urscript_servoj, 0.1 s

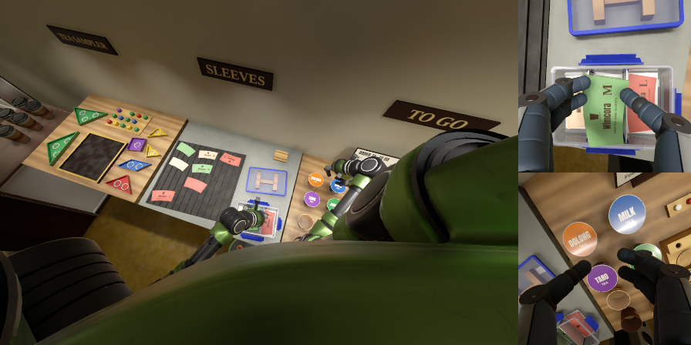R joints 54 -16 128 41 -101 98, 311 -420 216, 8 -12 -99, -79 -61 1, 30, tips 0 -24 146, 12 23 147, -12 23 147. L joints -54 -26 118 25 -59 98, 268 -37 123, 43 -11 -90, -47 -87 -12, 35, tips 0 27 145, 12 -24 146, -12 -28 147. Torso joints 831. Base. Camera 90 -14 954, 40 -9 -91, -23 -97 0
servoj([0.9422, -0.2766, 2.2373, 0.7093, -1.7708, 1.7053]) # right
rq_move(194) # right
set_thumb([0.000, -0.024, 0.146]) # right
set_index([0.012, 0.023, 0.147]) # right
set_middle([-0.012, 0.023, 0.147]) # right
servoj([-0.9407, -0.4576, 2.0561, 0.4362, -1.0270, 1.7128]) # left
rq_move(183) # left
set_thumb([0.000, 0.027, 0.145]) # left
set_index([0.012, -0.024, 0.146]) # left
set_middle([-0.012, -0.028, 0.147]) # left
set_torso([0.831])
set_base([0.000, 0.000, 0.0000])

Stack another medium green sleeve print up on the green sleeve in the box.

rq_move(195) # right
set_thumb([0.000, -0.025, 0.145]) # right
servoj([-0.9736, -0.4802, 2.0035, 0.4223, -0.9034, 1.6884]) # left
rq_move(191) # left
set_thumb([0.000, 0.024, 0.144]) # left
set_index([0.012, -0.024, 0.145]) # left
set_middle([-0.012, -0.025, 0.146]) # left
set_base([0.000, 0.000, 0.0001])
